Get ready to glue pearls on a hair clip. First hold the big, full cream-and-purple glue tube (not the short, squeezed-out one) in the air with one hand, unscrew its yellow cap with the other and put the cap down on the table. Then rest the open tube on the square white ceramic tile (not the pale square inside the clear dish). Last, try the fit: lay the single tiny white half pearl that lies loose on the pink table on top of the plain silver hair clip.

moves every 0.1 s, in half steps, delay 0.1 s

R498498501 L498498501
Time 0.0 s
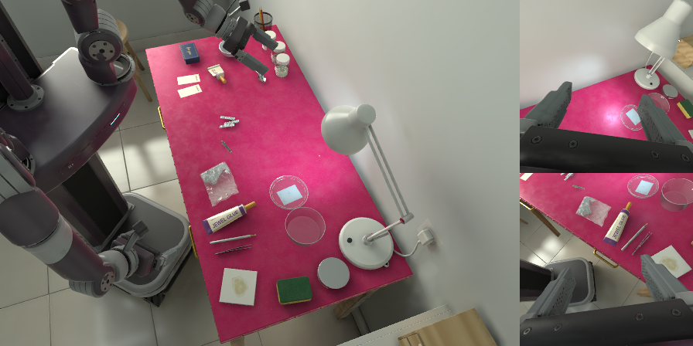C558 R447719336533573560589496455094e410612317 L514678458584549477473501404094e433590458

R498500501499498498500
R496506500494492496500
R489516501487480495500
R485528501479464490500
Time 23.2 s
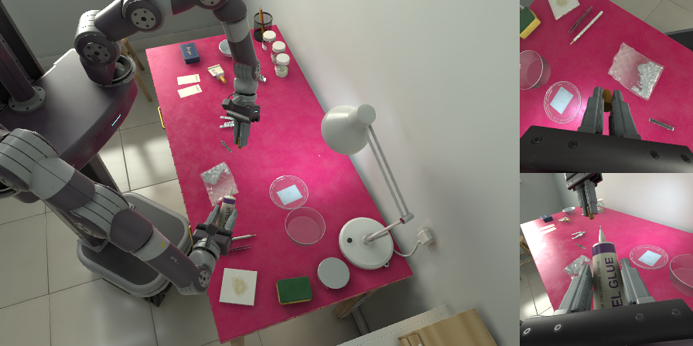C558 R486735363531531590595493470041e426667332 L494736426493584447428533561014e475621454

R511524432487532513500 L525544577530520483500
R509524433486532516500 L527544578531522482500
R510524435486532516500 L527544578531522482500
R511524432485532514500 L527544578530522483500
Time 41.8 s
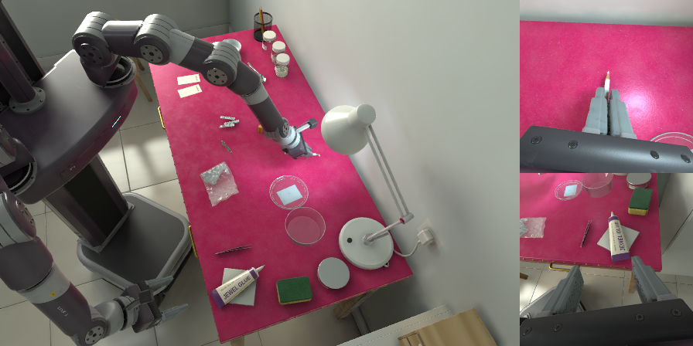C558 R458737307563565542555500417070e400639311 L553766441555581520521510403007e480663434

hold
hold
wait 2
L496498500
hold
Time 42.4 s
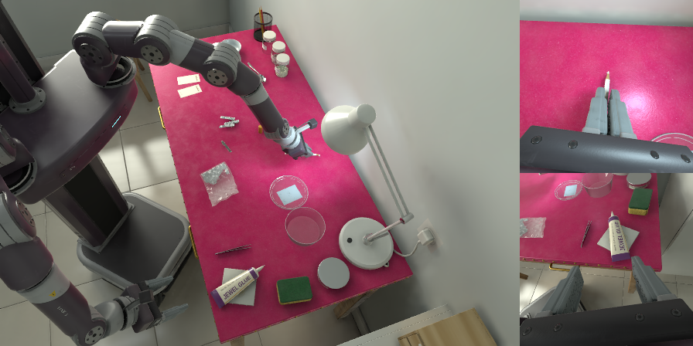C558 R458737307563565542555500417070e400639311 L553767441555581520521510403007e480664434

L496498500
hold
hold
L498498501
L498500501
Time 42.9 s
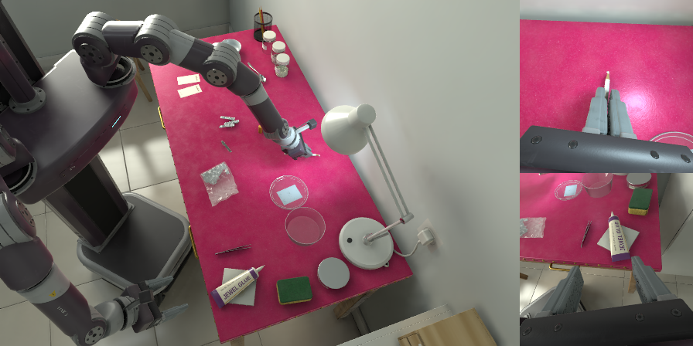C558 R458737307563565542555500417070e400639311 L553767441555581520521510403007e480663434

L499500503
L499500503
hold
hold
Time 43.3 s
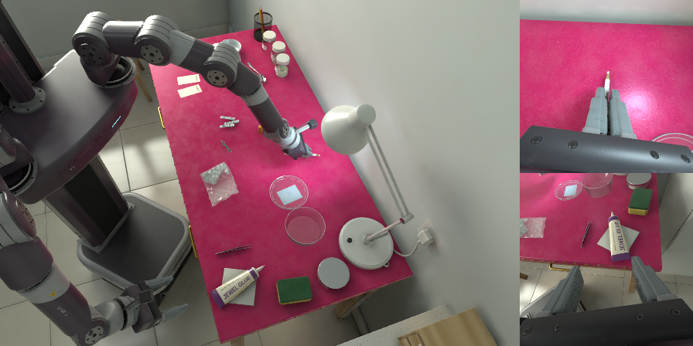C558 R458737307563565542555500417070e400639311 L553767441555581520521510403007e480664434

hold
L498500501
hold
L498500501
hold
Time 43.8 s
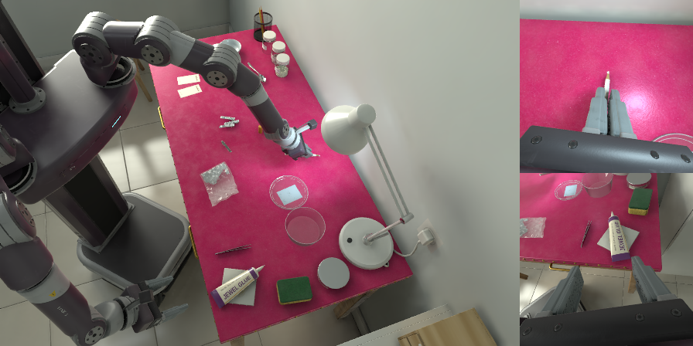C558 R458737307563565542555500417070e400639311 L553768441555581520521510403007e480665434

hold
hold
L498498501
L498500501
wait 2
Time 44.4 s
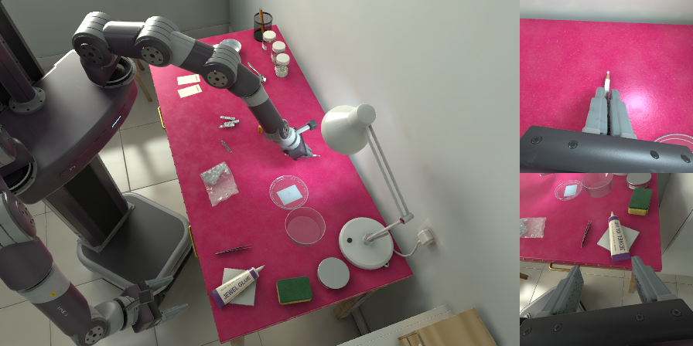C558 R458737307563565542555500417070e400639311 L553768441555581520521510403007e480665434

hold
L496498502
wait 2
L497500504
hold
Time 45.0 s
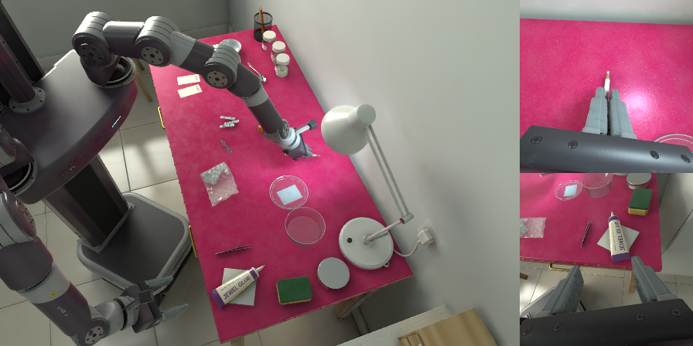C558 R458737307563565542555500417070e400639311 L553768441555581520521510403007e480665434

hold
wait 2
L498496501
L498494501
L498492501
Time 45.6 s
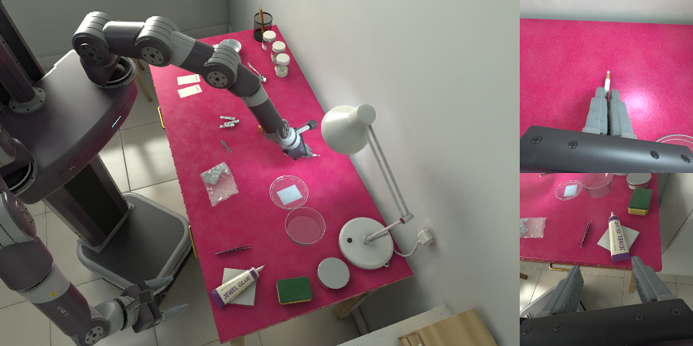C558 R458737307563565542555500417070e400639311 L553768441555581520521510403007e480665434

L496490502
L496490504
L496490504
L496490506
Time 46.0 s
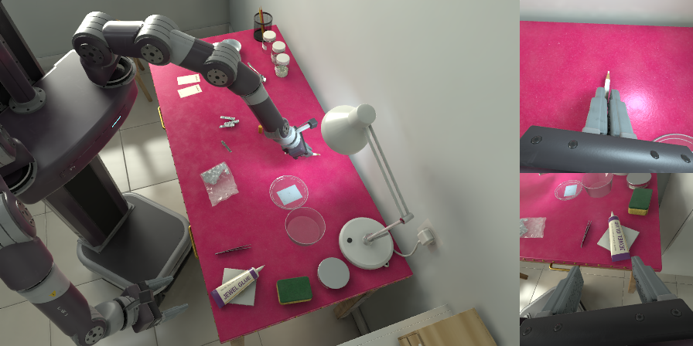C558 R458737307563565542555500417070e400639311 L553767441555581520521510403007e480664435

hold
hold
L496498502
hold
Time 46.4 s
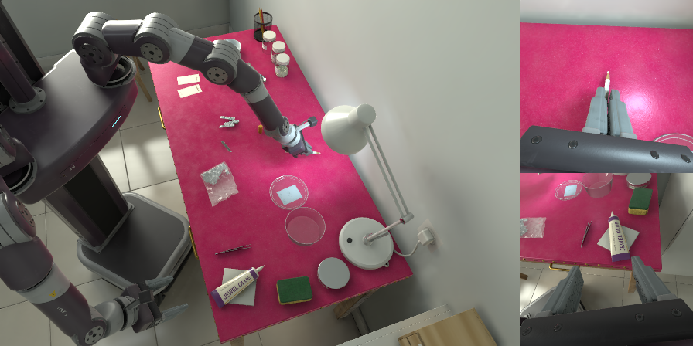C558 R458737307563565542555500417070e400639311 L553766442555581520521510403007e481663435

hold
L498502501
L497504499
L497506499
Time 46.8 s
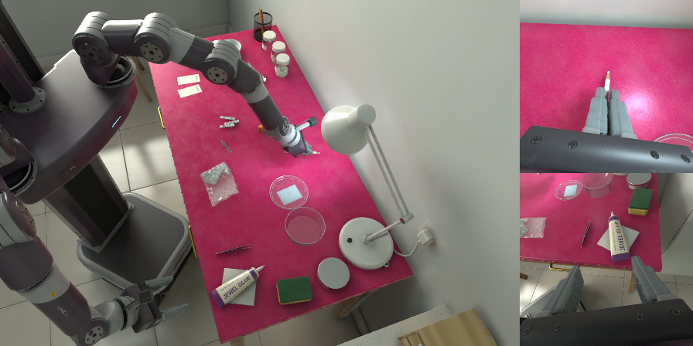C558 R458737307563565542555500417070e400639311 L553766442555581520521510403007e481663435

L498506501
hold
hold
hold
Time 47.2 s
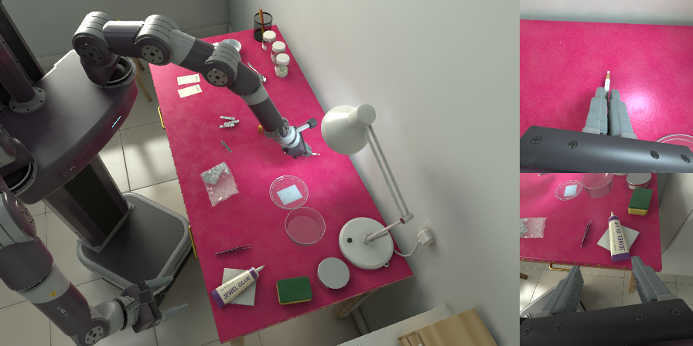C558 R458737307563565542555500417070e400639311 L553768442555581520521510403007e480664435

hold
L497498499
hold
L497500499
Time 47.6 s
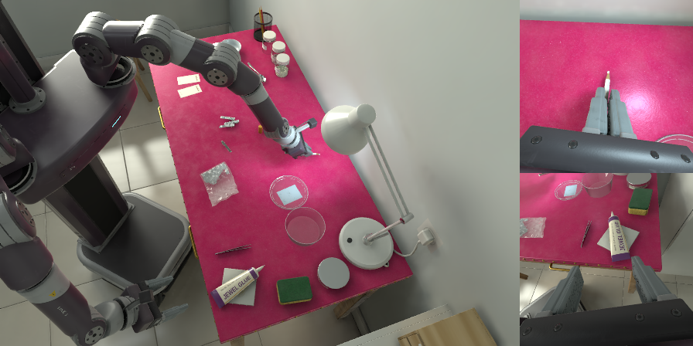C558 R458737307563565542555500417070e400639311 L553768442555581520521510403007e480664435

hold
hold
hold
L497498499
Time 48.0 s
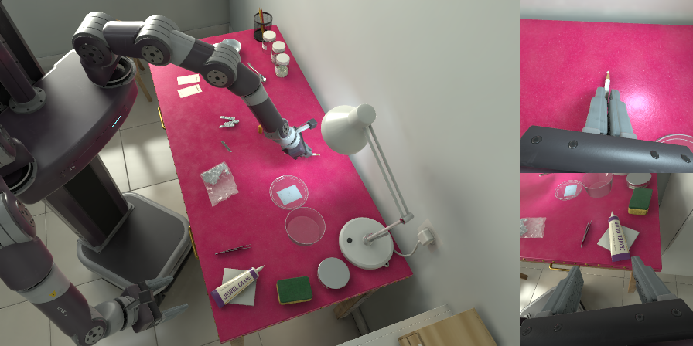C558 R458737307563565542555500417070e400639311 L553768442555581520521510403007e480665435

L499498498
hold
L497498499
hold
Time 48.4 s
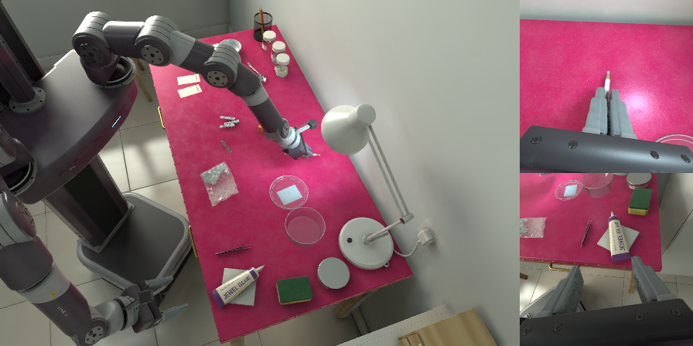C558 R458737307563565542555500417070e400639311 L553768441555581520521510403007e480665435

hold
hold
L498498501
hold
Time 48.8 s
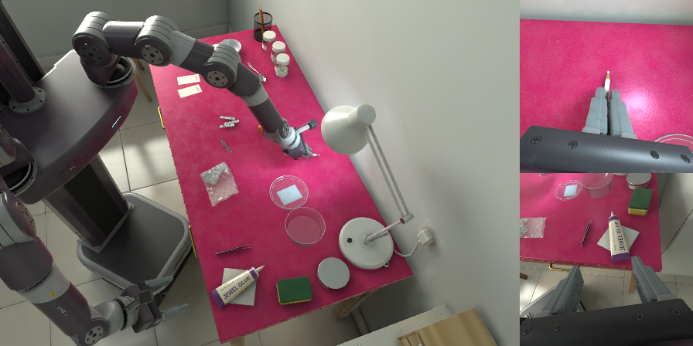C558 R458737307563565542555500417070e400639311 L553768441555581520521510403007e480665434

L497498499
L498498496
hold
hold
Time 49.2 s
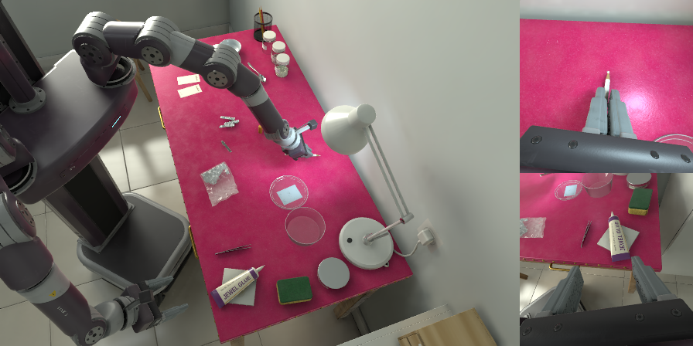C558 R458737307563565542555500417070e400639311 L554768441555581520521510403007e480665434

hold
L497500499
hold
hold
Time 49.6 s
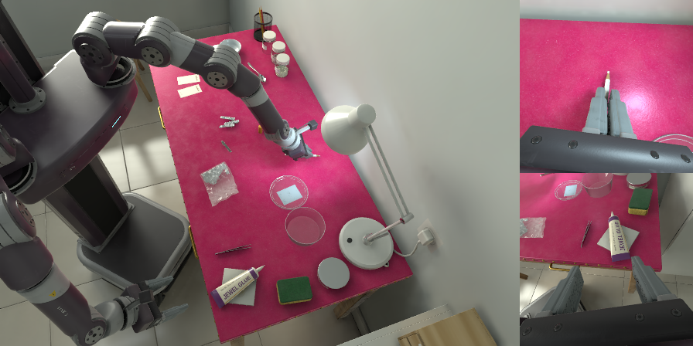C558 R458737307563565542555500417070e400639311 L554768440555581520521510403007e480665434

L497500499
hold
L498498501
hold
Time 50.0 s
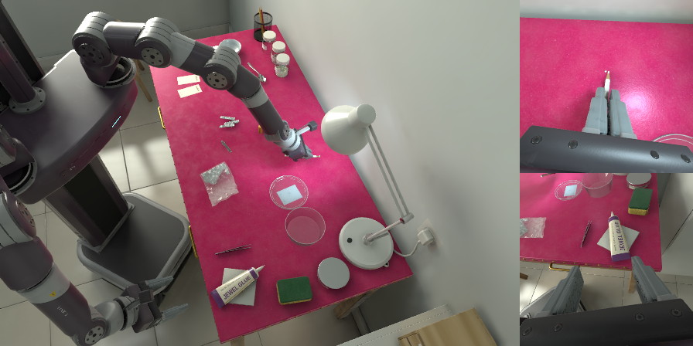C558 R458737307563565542555500417070e400639311 L554769440555581520521510403007e480666434

hold
L496494500
L494490501
L496490504
L495494507
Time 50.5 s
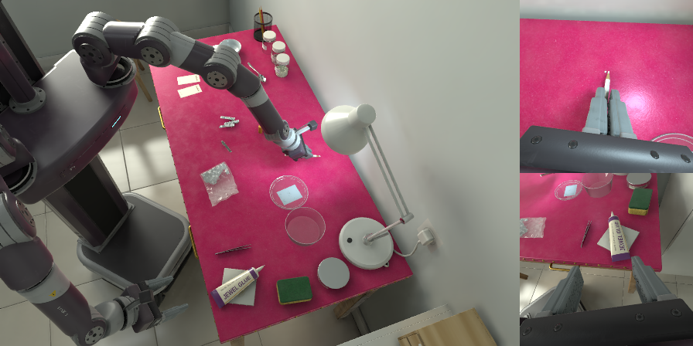C558 R458737307563565542555500417070e400639311 L553768440555581520521510403007e480665434

L495498507
L496500506
hold
hold
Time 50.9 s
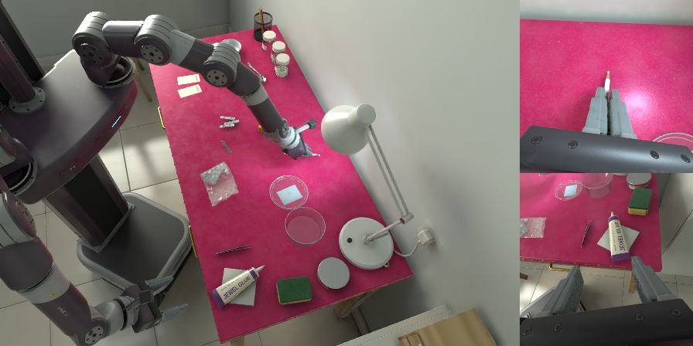C558 R458737307563565542555500417070e400639311 L553767441555581520521510403007e480664434

hold
L498500501
hold
L498500501
hold
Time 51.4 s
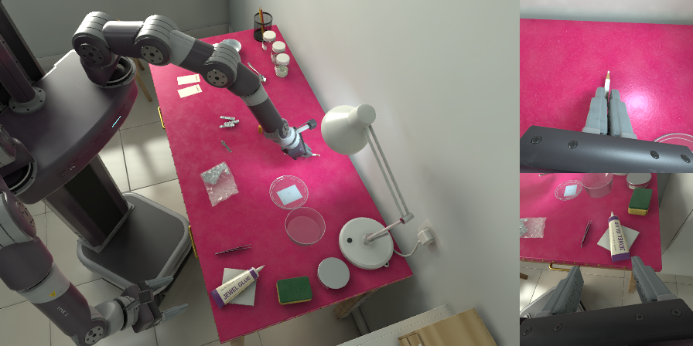C558 R458737307563565542555500417070e400639311 L553768441555581520521510403007e480665435

L498498501
hold
hold
L498498501
hold
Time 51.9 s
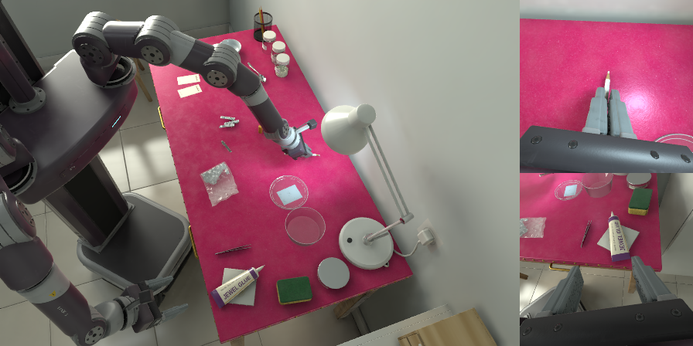C558 R458737307563565542555500417070e400639311 L553768441555581520521510403007e480665435

hold
L499500503
L499502503
hold
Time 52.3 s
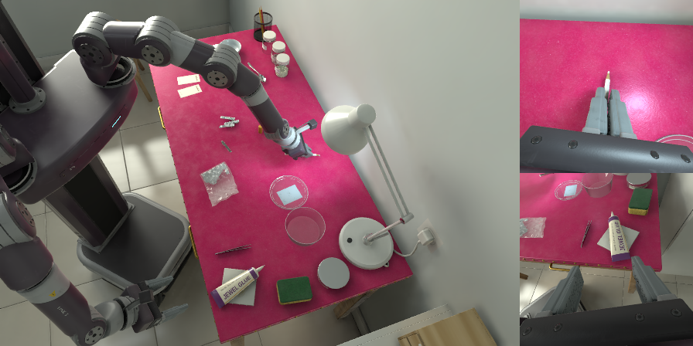C558 R458737307563565542555500417070e400639311 L553768441555581520521510403007e480665435

hold
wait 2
L496496502
L496494500
L496494500
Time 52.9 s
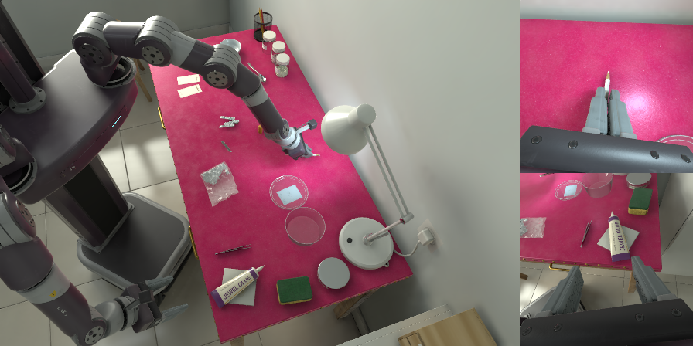C558 R458737307563565542555500417070e400639311 L553768442555581520521510403007e480665435

L496494500
L496494500
hold
hold
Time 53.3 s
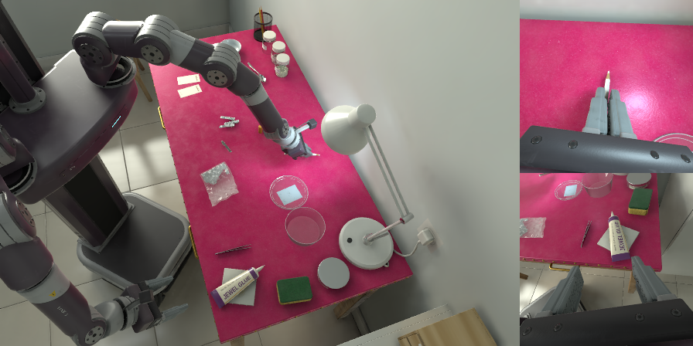C558 R458737307563565542555500417070e400639311 L553768441555581520521510403007e480664435

hold
L496496502
L496492502
L495486503
L490482503
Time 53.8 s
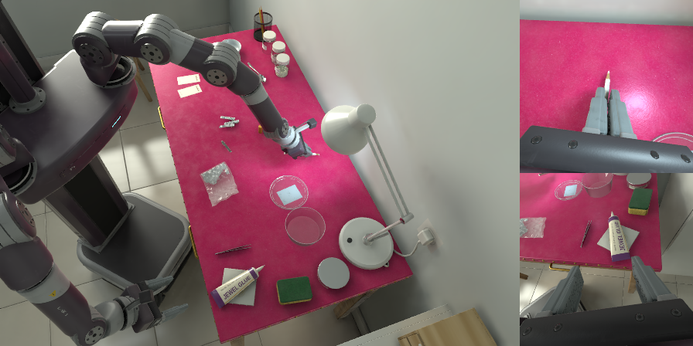C558 R458737307563565542555500417070e400639311 L553767441555581520521510403007e480664435

L479478502501498502500
L465478502
L451482504503496501500
L437490504504494503500
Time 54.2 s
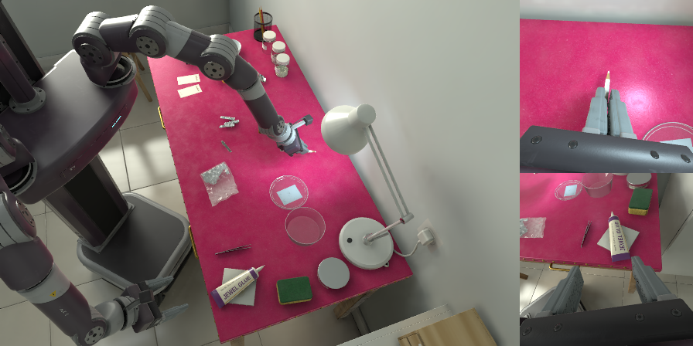C558 R458737307563565542555500417070e400639311 L548762442555581521522510403007e479658434

L428494504504494504500
L425498506505494506500
L424500504505494506500
L424498504505494506500
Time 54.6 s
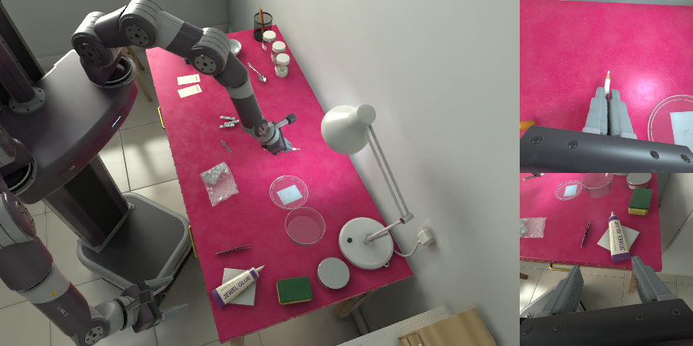C558 R458737307563565542555500417070e400639311 L533762442552582526526514404007e475652432

L422498505506492504500
L422500505506492504500
L422500505505494506500
L424498504505494506500
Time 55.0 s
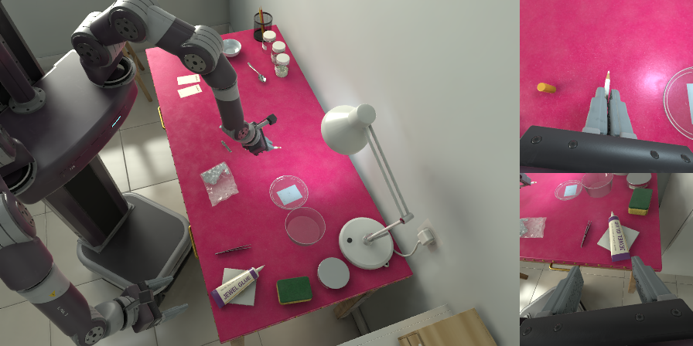C558 R458737307563565542555500417070e400640311 L516761442548582531530518406007e470648429

L423498507506492504500
Re498502501 L423500507504492504500e488492477
L424500504505494506500
L424498504505494506500
